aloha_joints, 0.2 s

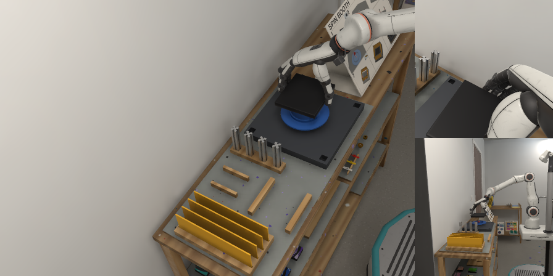R joints 0 1 115 14 31 -22, 632 69 150, 3 19 -98, 100 2 3, 136, tips 22 -18 172, 32 140 177, 5 140 177, -18 139 174, -40 152 142. Torso joints 455. Base. Camera 158 1031 1159, 47 -48 -74, -81 -57 -15
[0.008, 0.012, 2.000, 0.237, 0.549, -0.389, 1.00, 0.022, -0.018, 0.172, 0.032, 0.140, 0.177, 0.005, 0.140, 0.177, -0.018, 0.139, 0.174, -0.040, 0.152, 0.142, 0.455, 0.000, 0.000, 0.000]

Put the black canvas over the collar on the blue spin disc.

[0.011, 0.053, 2.047, 0.322, 0.462, -0.444, 0.89, 0.021, -0.014, 0.173, 0.033, 0.137, 0.178, 0.005, 0.137, 0.177, -0.017, 0.138, 0.174, -0.040, 0.152, 0.142, 0.455, 0.000, 0.000, 0.000]
